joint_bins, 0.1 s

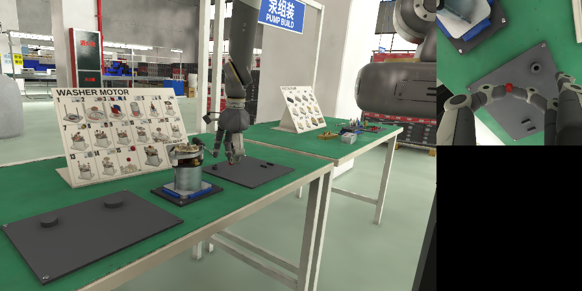R joints 5 51 -21 114 38 27 -15, 495 -183 47, 0 0 -100, 61 -80 0, 9, tips 0 -18 159, 30 100 175, 0 15 160, -30 106 171. Torso joints 880. Base. Camera 184 688 328, 37 -90 -24, -92 -39 5

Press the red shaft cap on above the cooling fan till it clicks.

122 119 123 131 118 134 128 0 128 128 128 128 128 128 128 128 128 128 129 127 128 128 128 128
